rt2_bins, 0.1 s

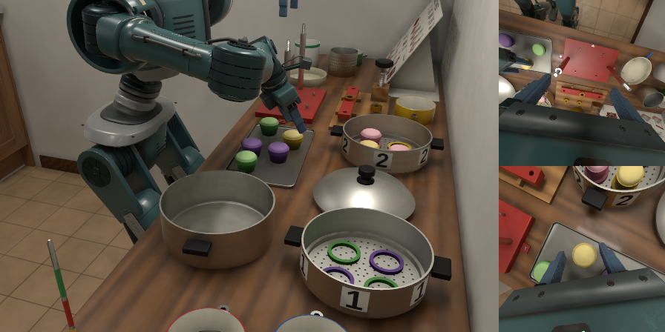R 369 35 72, 35 30 -89, 65 -76 0, 62. L 282 281 298, 0 0 -100, 0 100 0, 110. Base. Camera 601 -1021 552, -27 83 -49, 95 32 0

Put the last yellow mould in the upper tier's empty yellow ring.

0 127 128 120 128 128 128 111 128 128 128 128 128 128 0 128 128 128
